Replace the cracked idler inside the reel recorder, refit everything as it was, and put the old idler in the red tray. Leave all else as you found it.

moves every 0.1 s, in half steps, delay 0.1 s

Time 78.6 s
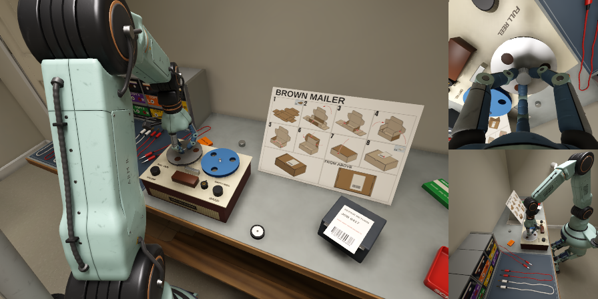C541 R454625404500600500500500600021t500483646i516510646m483509646e455517331

R500498503500384503500
R500498503501384502500
R500498503501384502500t500521489i475484483m527488484
R498498501500384500500
R497498502500384500500
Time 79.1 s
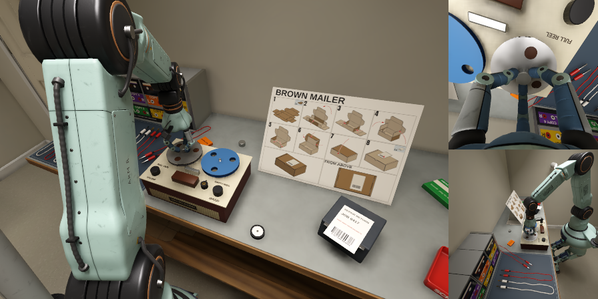C541 R455625404500600500412500547021t500483646i517508646m484510646e455517331

R498496501500382500500
R498496501500386500500
R499496498498384501500i473487482m524486484
R500498500500386503500
R500498500501386502500
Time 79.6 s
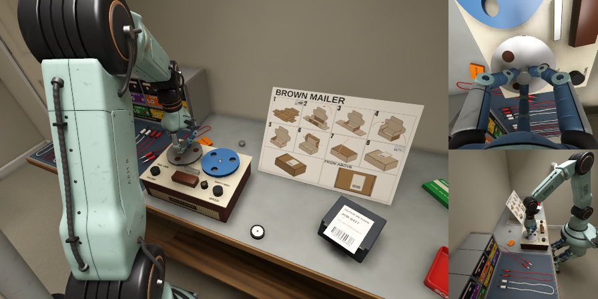C541 R454624404500600500418500443021t500483646i518508646m485511646e455517330

R500498500500386500500i472488482m523485484
R499498498500392500500
R500498500500434500500
hold
R500500500
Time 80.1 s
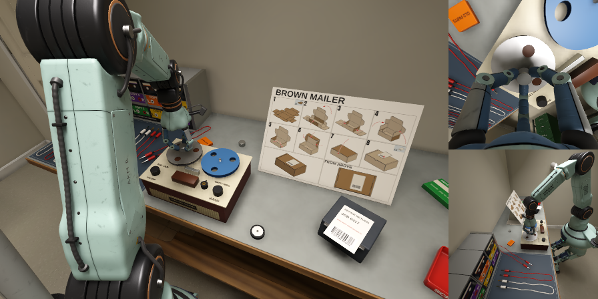C541 R454624404500600500477500403021t500483646i518509646m485510646e455517330

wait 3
R500502500
hold
hold
Ri472488482m523484484
hold
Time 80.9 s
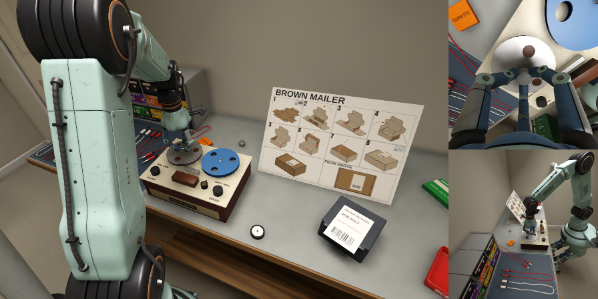C541 R454624404500600500476500403021t500483646i518509646m485510646e455517330

hold
R501484502
R504470505500508500500
R514474517500534500500i475485483m526487483
R528490532500562500500t500518491i478486486m524489486
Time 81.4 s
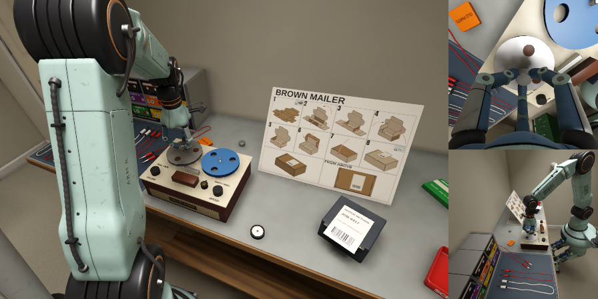C541 R455620405500600500471500404021t500483646i515511646m482508646e455517330

R539502546500586500500t500515493i481488489m521491489
R545508553500602500500t500517491i478487487m523489487
R547514555500610500500t500519489i475486484m525487484
R547516555502610499500t500520489i474486483m526486484
R547518555500610497500
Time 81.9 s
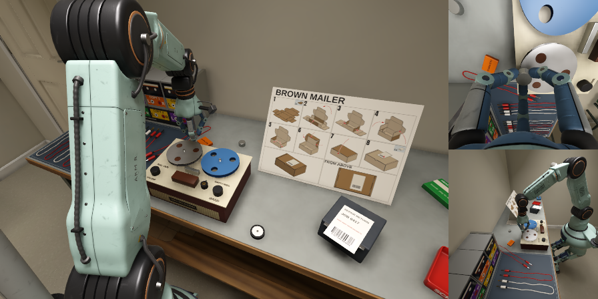C541 R466622418499600500408499461021t500483646i517510646m483509646e459524341

R548520554499610498500i474485483
R548522554500608500500
R548526554502608499500
R545530553500610497500
R545532553500606497500
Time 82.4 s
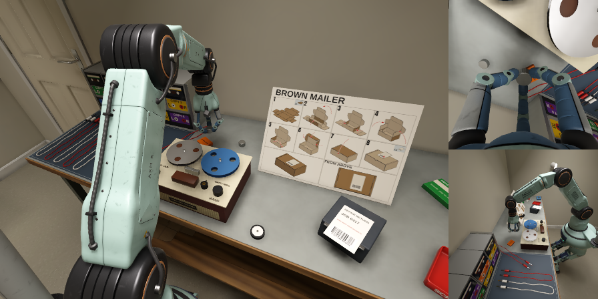C541 R479627433499600500419500559021t500483646i516510646m483509646e464537355

R545538553502606499500
R543546550502600499500
R537558542502588499500
R529566533502570499500
R518570519502540499500
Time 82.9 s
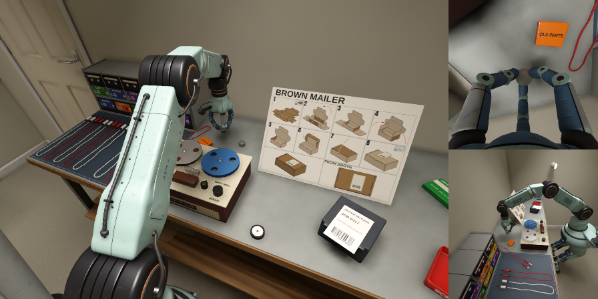C541 R490640446500600500496500600021t500483646i516510646m483509646e470555367

R508568507502516499500
R500552500
R499532498m526487483
R499514498
R500506500
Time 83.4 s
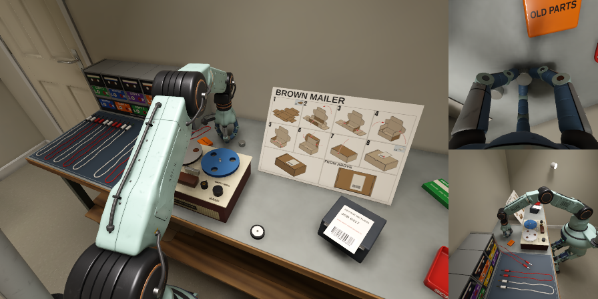C541 R491653448500600500509500600021t500483646i516510646m483510646e471560369

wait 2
R500504500t500515493i480488489m520490489
R500502500t500505498i493496497m507496497
Rt500499500i501500500m499500500
R500496500t500497500i502502500m498501500
R500474500t500495500i504502500m496502500
R499446498t500482500i514508500m485509500
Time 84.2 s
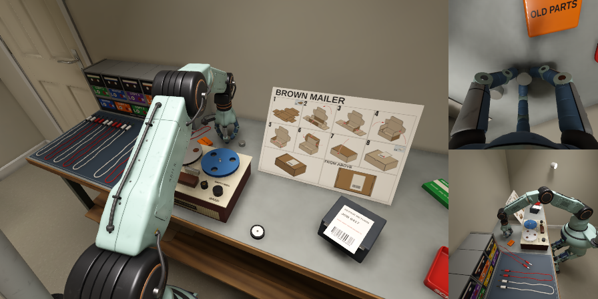C541 R491651448500600500509500600027t500479646i519511646m481511646e471559369

R498416491500496500500t500472500i524514500m475514500
R497398477498492501500t500465500i530517500m470518500
R494402448498484501500t500464500i533519500m468519500
R492414422500474500500t500468500i528516500m472516500
R491432402500466500500m482510499
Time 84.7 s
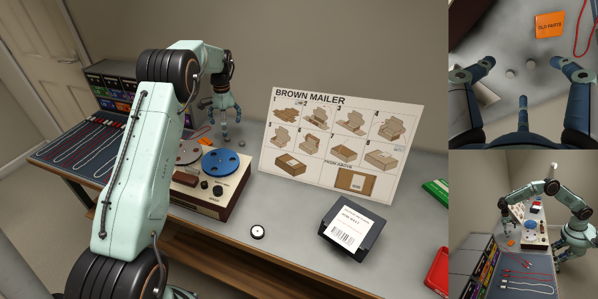C541 R490627438500600501497499600123t500430647i560535648m440535648e469541357

R489448391498462501500i508505499
R488466386497462500500
R488476382497462500500
R488488379498460501500
R488498382498460501500
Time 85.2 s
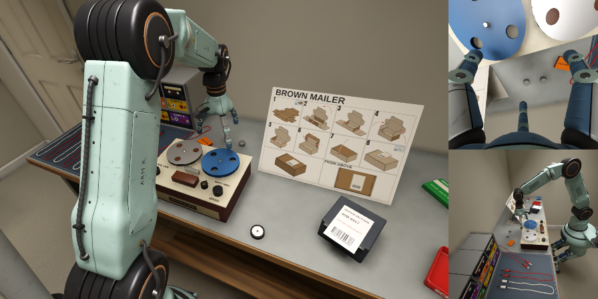C541 R487618406500600501461499592142t500421647i568539647m432539647e464519332

R490508401498466501500
R493520424497474500500
R497534454497486500500
R498544481498494501500
R499542496
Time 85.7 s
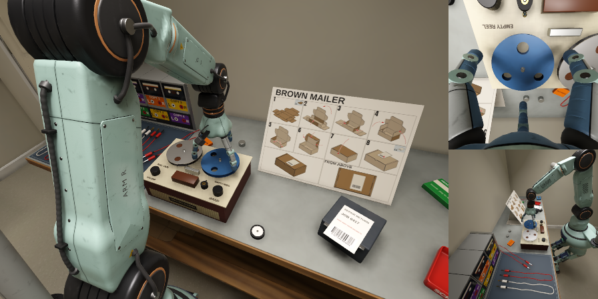C541 R486625389500600500444499583142t500421647i568539647m432539647e461514322

R500532500
R500520500
R500510500
hold
hold
